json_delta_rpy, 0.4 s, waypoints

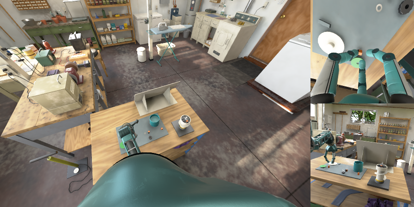R 444 88 924, -1 1 -100, -100 -8 1, 25, tips 0 -21 153, 18 10 153, -18 10 152. Base. Camera 104 -19 1713, 60 -16 -78, -26 -97 0

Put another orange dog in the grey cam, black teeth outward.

{"arm": {"position": {"x": 6.0, "y": 20.7, "z": -8.8}, "rotation": {"roll": -0.5, "pitch": -0.6, "yaw": 3.2}, "grip": 0.16, "thumb": {"thumb_x": 0.0, "thumb_y": 0.3, "thumb_z": 0.0}, "index": {"index_x": 0.6, "index_y": -0.4, "index_z": 0.1}, "middle": {"middle_x": 0.3, "middle_y": 0.3, "middle_z": 0.8}}}
